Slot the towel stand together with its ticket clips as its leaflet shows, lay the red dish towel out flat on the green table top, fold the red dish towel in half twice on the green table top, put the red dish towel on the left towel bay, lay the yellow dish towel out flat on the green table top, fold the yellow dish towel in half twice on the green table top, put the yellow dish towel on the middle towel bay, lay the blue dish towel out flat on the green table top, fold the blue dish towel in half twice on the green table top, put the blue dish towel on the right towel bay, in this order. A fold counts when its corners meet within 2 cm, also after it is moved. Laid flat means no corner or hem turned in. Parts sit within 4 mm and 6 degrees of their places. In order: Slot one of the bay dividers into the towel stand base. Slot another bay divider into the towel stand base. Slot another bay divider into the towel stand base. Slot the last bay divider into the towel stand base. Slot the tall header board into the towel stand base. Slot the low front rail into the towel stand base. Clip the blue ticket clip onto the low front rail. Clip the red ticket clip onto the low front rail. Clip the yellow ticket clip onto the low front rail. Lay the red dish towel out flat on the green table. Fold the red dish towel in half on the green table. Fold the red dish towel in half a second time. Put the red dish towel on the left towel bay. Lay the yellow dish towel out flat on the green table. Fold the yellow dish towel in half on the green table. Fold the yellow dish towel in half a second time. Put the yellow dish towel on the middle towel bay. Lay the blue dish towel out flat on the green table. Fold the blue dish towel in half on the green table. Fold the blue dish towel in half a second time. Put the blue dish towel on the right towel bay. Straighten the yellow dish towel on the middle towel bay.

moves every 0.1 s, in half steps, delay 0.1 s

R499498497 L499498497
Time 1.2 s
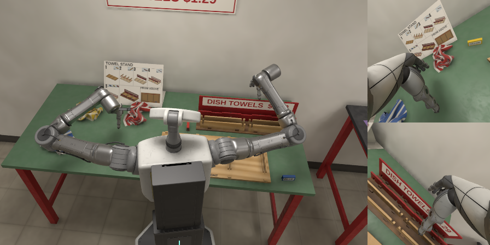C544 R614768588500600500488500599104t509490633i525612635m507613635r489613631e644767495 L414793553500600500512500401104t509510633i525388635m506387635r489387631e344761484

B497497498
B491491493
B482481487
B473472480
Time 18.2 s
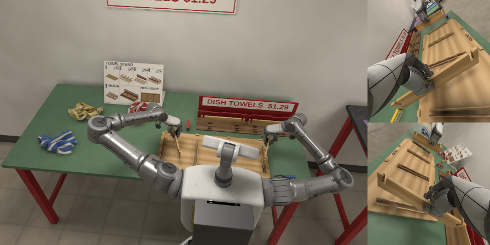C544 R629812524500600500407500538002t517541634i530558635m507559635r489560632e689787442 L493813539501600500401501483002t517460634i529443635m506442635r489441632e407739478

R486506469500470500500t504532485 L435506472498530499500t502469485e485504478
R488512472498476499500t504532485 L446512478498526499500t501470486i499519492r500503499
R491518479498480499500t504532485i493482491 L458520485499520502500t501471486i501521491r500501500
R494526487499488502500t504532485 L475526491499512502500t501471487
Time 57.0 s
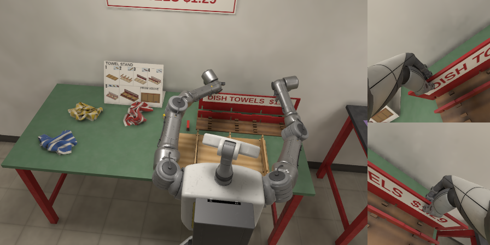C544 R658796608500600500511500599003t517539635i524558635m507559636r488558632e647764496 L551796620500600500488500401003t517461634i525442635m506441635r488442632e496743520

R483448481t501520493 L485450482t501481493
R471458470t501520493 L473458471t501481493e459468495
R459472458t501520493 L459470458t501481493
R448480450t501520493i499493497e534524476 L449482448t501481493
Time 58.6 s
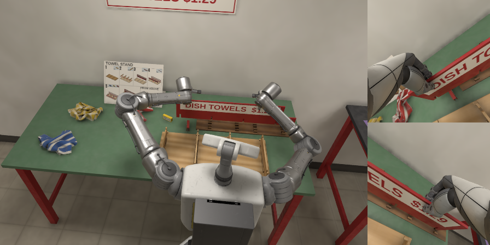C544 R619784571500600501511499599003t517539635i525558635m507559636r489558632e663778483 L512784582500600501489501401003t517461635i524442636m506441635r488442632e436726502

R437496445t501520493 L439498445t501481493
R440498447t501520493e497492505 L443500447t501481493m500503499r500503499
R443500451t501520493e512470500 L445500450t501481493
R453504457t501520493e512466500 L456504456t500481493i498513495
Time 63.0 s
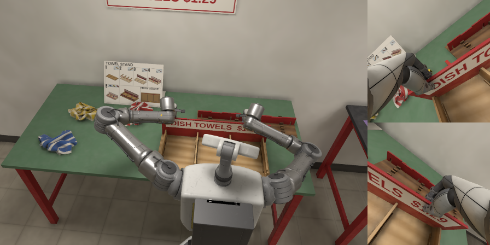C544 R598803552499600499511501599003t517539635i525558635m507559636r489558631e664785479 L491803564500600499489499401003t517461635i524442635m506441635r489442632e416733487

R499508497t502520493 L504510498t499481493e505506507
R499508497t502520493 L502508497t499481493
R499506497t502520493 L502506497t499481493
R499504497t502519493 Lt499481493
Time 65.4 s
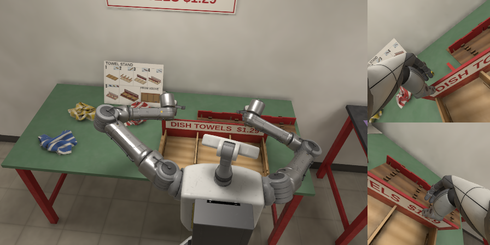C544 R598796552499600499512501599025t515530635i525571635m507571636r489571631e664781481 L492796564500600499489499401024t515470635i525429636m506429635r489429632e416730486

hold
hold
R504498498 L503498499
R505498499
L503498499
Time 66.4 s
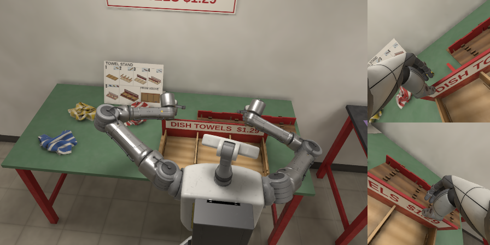C544 R599796553499600499512501599025t515530635i525571635m507571636r489571631e664781481 L492796564500600499489499401024t515470635i525429636m506429635r489429632e417730487

R561488535 L550486533
R572490539 L562490540e559496550
R582498542 L567500543
R586506542e523486481 L570506542
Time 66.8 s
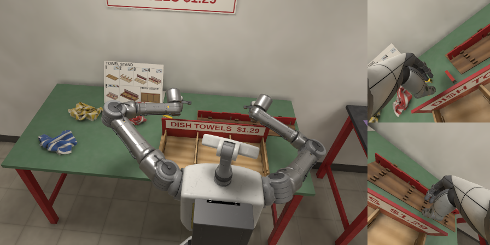C544 R611794560500600499512501599025t515530635i525571635m507571636r489571631e668778478 L502794572501600499489499401024t515470635i525429636m506429635r489429632e426729495

R586508542e520490481 L572508543
R586510540503498499500 L572510543
R587512541 L570512542
R586512542 L569512544
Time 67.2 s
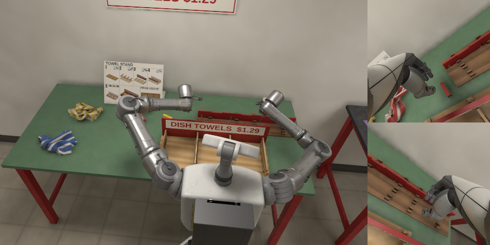C544 R629796570500600499511501599025t515530635i525571635m507571636r489571631e672776474 L517796582500600499489499401024t515470635i525429636m506429635r489429632e440731506

R586512542 L569512544
R585512541 L569512544
R585510541 L569512544e589518530
R583512540 L570512542
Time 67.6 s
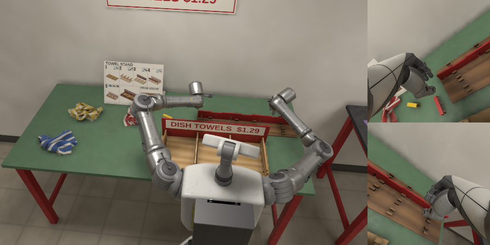C544 R648799580500600499510501599025t515530635i525571635m507571636r489571631e673774474 L533799593500600499489499401024t515470635i525429636m506429635r489429632e457736515

R581514539 L567514540
R570520535 L559522538
R556528532 L546530533
R534542524 L527542525
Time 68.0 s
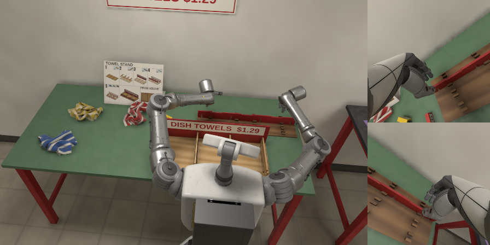C544 R665803589500600499510501599025t515530635i525571635m507571636r489571631e670772478 L547802602500600499488499401024t515470635i525429636m506429635r489429632e475740519

R516552516 L512554516
R504556509 L503558511
R499552506 L499554506e520538502
R498540503 L498538503e518526501
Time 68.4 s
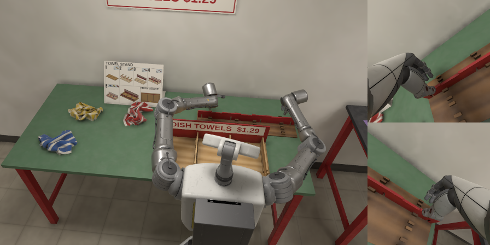C544 R671813594500600500510500599025t515530635i525571635m507571636r489571631e666776481 L552813607500600499489499401024t515470635i525429636m506429635r489429632e482748521

R497524501 L498524499
R497512498 L498510499
hold
hold
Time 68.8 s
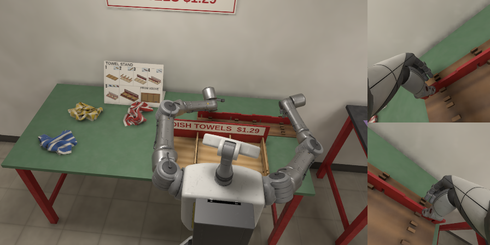C544 R671820595500600500511500599025t515530635i525571635m507571636r489571631e664778481 L552820608500600500489500401024t515470635i525429636m506429635r489429632e484752521

L498498496
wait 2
R495496497 L495498497
hold
R495496497 L495498497
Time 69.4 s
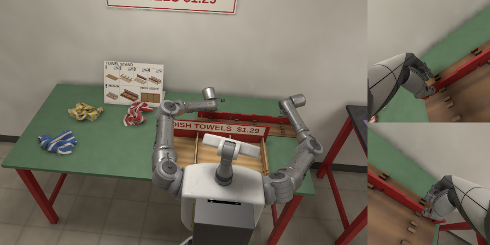C544 R671820595500600500511500599025t515530635i525571635m507571636r489571631e664779481 L552820608500600500489500401024t515470635i525429636m506429635r489429632e484752521

R497496498 L497498498
hold
hold
R498500496 L498502496
R498504496 L498506496
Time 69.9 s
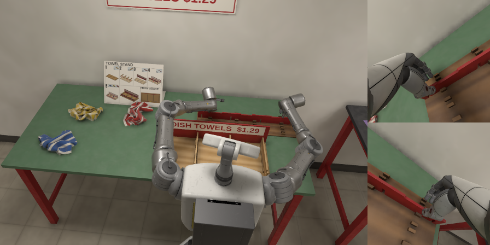C544 R671820595500600500511500599025t515530635i525571635m507571636r489571631e664778481 L551820608500600500489500401024t515470635i525429636m506429635r489429632e484752521

R498510496 L497512498
R498518496 L497518498
R498522496500502500500 L498524496
R498524496 L498524496502498501500
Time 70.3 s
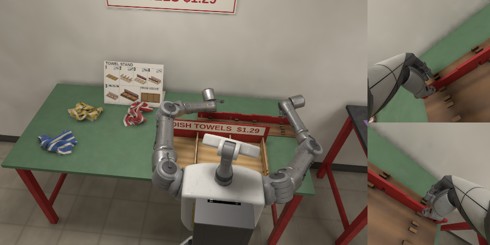C544 R671823595500600500511500599025t515530635i525571635m507571636r489571631e664780481 L551823608500600500489500401024t515470635i525429636m506429635r489429632e484754521

R496522495 L498522496
R496518495 L498522496
R497512498 L498516496
R497508498 L497508498
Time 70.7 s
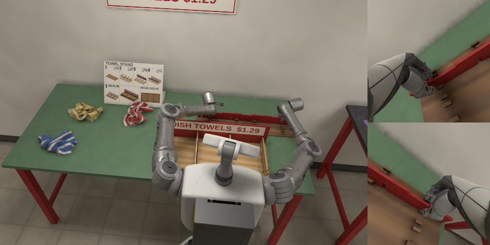C544 R670828594500600500511500599025t515530635i525571635m507571636r489571631e663783481 L551828608500600500489500401024t515470635i525429636m506429635r489429632e484757521

hold
hold
hold
Rt501505500i500496500m500496500r500496500 Lt501495500i500504500m500504500r500504500
Rt501507500i500495500m500494500r500495500 Lt501494500i500506500m500505500r500506500
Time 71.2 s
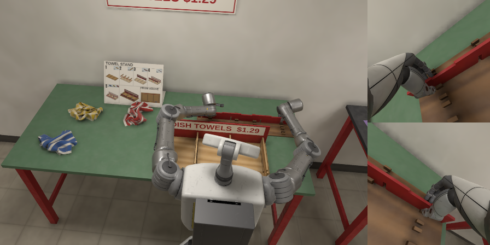C544 R670829595500600500511500599025t515530635i525571635m507571636r489571631e663783481 L551829608500600500489500401024t515470635i525429636m506429635r489429632e485758521

Rt501507500i500495500r500495500 Lt501494500m500505500
Rt501506500i500494500m500494500r500495500 Lt501495500i500506500m500505500r500506500
Rt501505500i500495500m500494500r500495500 Lt501495500i500506500m500505500r500506500
Rt501505500i500494500m500494500r500495500 Lt501495500i500506500m500505500r500506500
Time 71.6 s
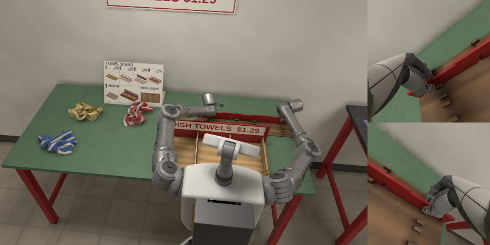C544 R670829595500600500511500599012t516538635i525565636m507565636r489566631e663783481 L551829608500600500489500401012t516464635i525436636m506435636r489435632e485758521

Rt501505500i500494500m500494500r500495500 Lt501495500i500506500m500506500r500506500
Rt500501499i500494499m500499499r500495500 Lt500500499i499502500m500506500r500506499
Rt501506498i499497499m500498499r500493500 Lt500497499i499503499m500501499r500502499
Rt502514496i499496498m499497498r500498499 Lt501490497i499505498m500501499r500502499
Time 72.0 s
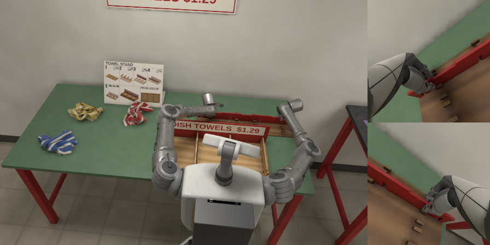C544 R670829595500600500511500599005t516539636i526560636m507560637r489560632e663783481 L551829608500600500489500401005t516462635i525441636m506441636r489441632e485758521

Rt502521493i498494497m499495498r500497499 Lt502483495i499507497m500501498
Rt502520493r500496498 Lt502480493i498509496m500504498
Rt502518493i498492497r500496498 Lt502481494r500503499
Rt502517494 Lt502482494r500504498
Rt502517494 Lt502483494
Rt502517494 Lt502483494
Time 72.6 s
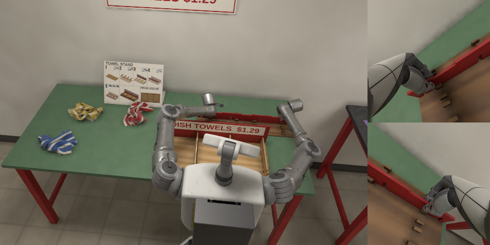C544 R670829595500600500511500599003t517540635i524560635m506560636r488560632e663783481 L551829608500600500489500401003t517460635i524441636m507440635r489441632e485758521

Rt501517494 Lt502483494r500503499
Rt501517494 Lt501483494
R498488496t501517494i499493497e493484508 L498490496t501483494e512494500
R498478496t501517494e495474509 L498480496t501483494e511482501
R499466497t501517494e492468509 L498468496t501483494e512476500
R498462496t501517494e490464510 L497462498t501483494r500504498e510472499
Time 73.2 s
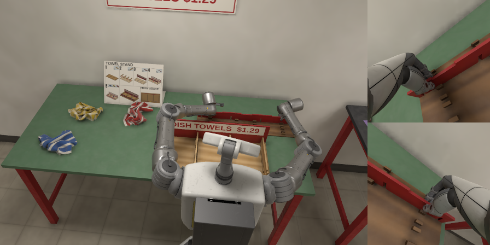C544 R670827595500600500511500599003t517540635i524560635m506560636r488560632e663780480 L551828608500600500489500401003t517460635i524441636m507440635r489441632e485756521

R497452498t501517494e490456510 L497452498t501483494e510464499
R498446496t501517494m500494497e490454510 L498448496t501483494e509460501
R498442496t501517494e491452511 L498444496t501483494r500503499e509456501
R498444496t501517494e491452511 L497446498t501483494e509458501
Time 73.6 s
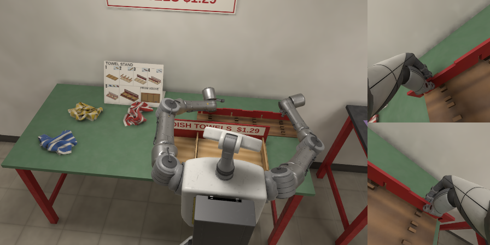C544 R670818595500600500511500599003t517540635i524560635m506560636r488560632e664772480 L551818608500600500489500401003t517460635i524441636m507440635r488441632e485747521

R498452496t501517494e490454510 L498452496t501483494i499509497e510464499
R498454496t501517494e489456512 L498456496t501483494e512466500
R497454498t500517494e489454512 L498456496t501483494e512464500
R497454498t500517494e490454510 L498454496t501483494e512462500
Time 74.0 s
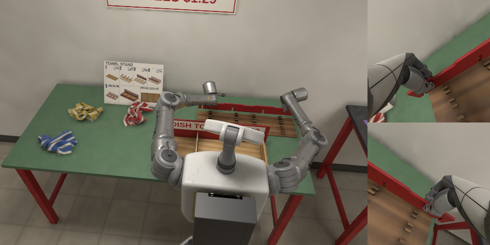C544 R671808595500600500511500599003t517540635i524560635m506560635r488560632e664762480 L551808608500600500489500401003t517460635i525441636m507440635r488441632e484737521

R498452496t500517494e490456510 L498454496t501483494e510462499
R498450496t500517494e490456510 L498452496t501483494e510462499
R498454496t500517494e489456512 L498454496t501483494e512464500
R498454496t500517494e489454512 L498454496t501483494e512464500
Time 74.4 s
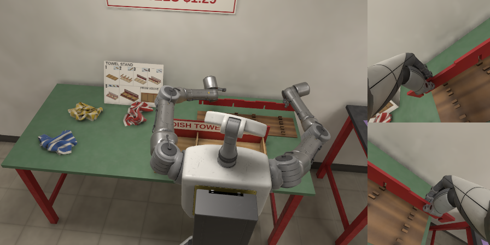C544 R670798595500600500511500599003t517540635i524560635m506560635r488560632e664752480 L551798608500600500489500401003t517460635i525441636m507440635r488441632e484727521

R498452496t500517494e490454510 L497454498t501483494e512464500
R498450496t500517494e490454510 L497454498t500483494r500504498e512462500
R498452496t500517494e489454512 L498454496t500483494e512462500
R498450496t500517494e489452512 L498450496t500483494e510460499
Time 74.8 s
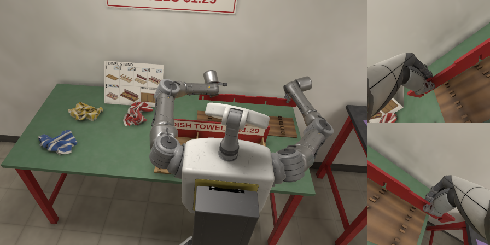C544 R671789595500600500511500599003t517540635i524560635m506560635r488560632e664743480 L551789608500600500489500401003t517460635i525441636m507440635r488441632e484718521

R498450496t500517494i499494498e489452512 L496450495t500483494e510460499
R495450497t500517494e489452512 L496450495t500483494r500503499e510460499
R496452495t500517494e489454512 L498454496t500483494e512462500
R498450496t499517494e489454512 L497452498t500483494e512462500
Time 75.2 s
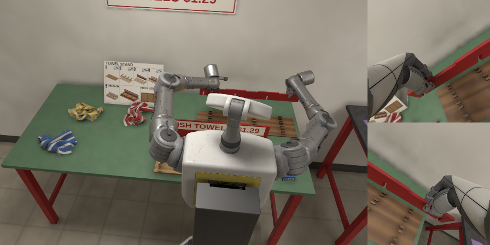C544 R670779595500600500511500599003t517540635i524560635m506560636r488560632e664733480 L551779608500600500489500401003t517460635i525441636m507440635r488441632e484708521

R498454496t499517494e489454512 L498454496t500483494e512464500
R498454496t499517494e489454512 L498454496t500483494e512464500
R498458496t499517494e487456511 L498460496t500483494e513466501
R498466496t499517494e486462513 L498468496t500483494e514470499
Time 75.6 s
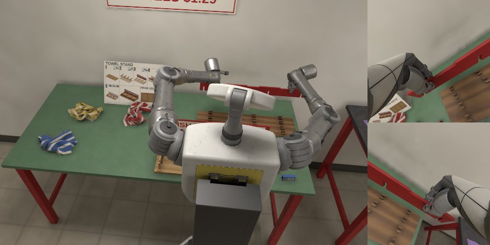C544 R671769595500600500511500599003t517540635i524560635m506560636r488560632e664723480 L551769608500600500489500401003t517460635i525441636m507440635r488441632e484698521

R495474497t499517494e486472513 L496476495t500483494e512482500
R495484497t499517494 L495484497t500483494e510492499
Rt499517494 L497492498t500483494
Rt499517494 Lt500483494
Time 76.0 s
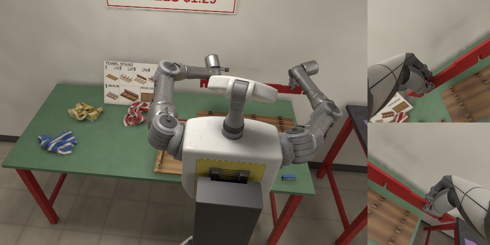C544 R670764595500600500511500599003t517540635i524560635m506560636r488560632e664717480 L551765608500600500489500401003t517460635i525441636m507440635r488441632e484693521

Rt499517494 Lt500483494
Rt499517494 Lt500483494
Rt499517494 Lt500483494
R493496492t499517494 L493496492t500483494
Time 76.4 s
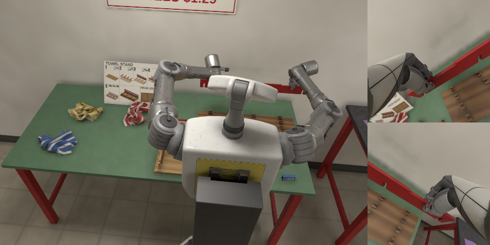C544 R671764595500600500511500599003t517540635i524560635m506560636r488560632e664717480 L551765608500600500489500401003t517460635i525441636m507440635r488441632e485692521

R487498486t499517494 L486498485t500483494
R475502474t498517494 L476504473t500483494
R462504458t498517494 L462508458t500483494
R449508443t498517494 L448510445t499483494
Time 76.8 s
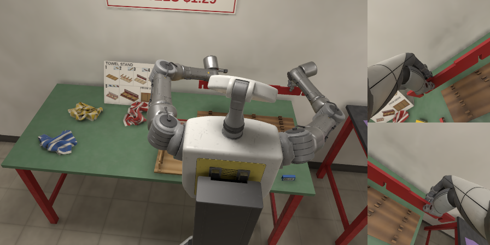C544 R667765591500600500511500599003t517540635i524560635m506560636r488560632e666719478 L548766604500600501489501401003t517460635i525441636m507440635r488441632e480692521

R441510438t498517494 L442512437t499483494r501504498
R438512435t498517494 L438514435t499483494e427496486
R437514434t498517494r500495498 L438516435t499483494
R438516435t498517494 L438518435t499483494r500503499
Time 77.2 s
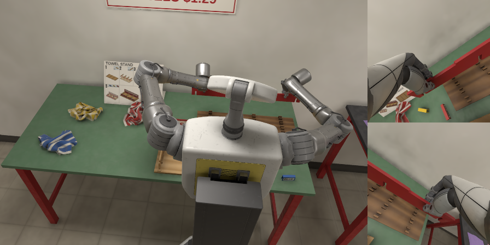C544 R656768578501600501511499599003t517540635i524560635m506560635r488560632e673726467 L536768591500600502489502401003t517460635i525441636m507440635r489441631e463691518

R438516435t498517494 L438518432t499483494
R438514435t498517494 L438516432t499483494
R437514434t498517494 L438516432t499483494e437500473
R437514434t498517494e504520477 L437516434t499483494
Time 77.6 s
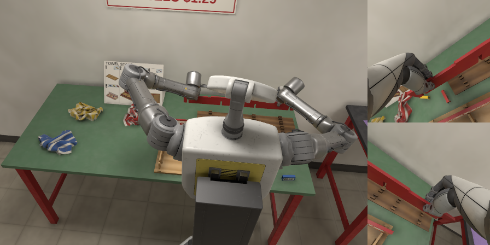C544 R643772564501600501511499599003t517540635i524560635m506560635r488560632e676732458 L524772577500600501489501401003t517460635i525441636m507440635r489440632e447692513

R438514435t498517494 L438516435t499483494
R438516435t498517494 L439518433t499483494
R438518435t497516494 L441518434t499483494
R442518432t497516494 L444518433t499483494
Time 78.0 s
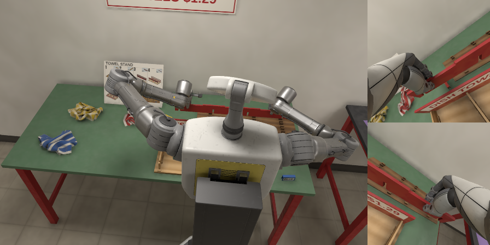C544 R630776550500600501511499599003t517540635i524560635m506560635r488560632e677737451 L511776563500600501489501401003t517460635i525441636m507440635r489441632e433693505

R447520431t497517494i500495498 L450522430t499483494e452508463
R454526428t497517494m500495498 L457526427t499483494e461506468
R462530425t497517494 L463530424t499483494
R468536424t497517494 L469534422t499483494
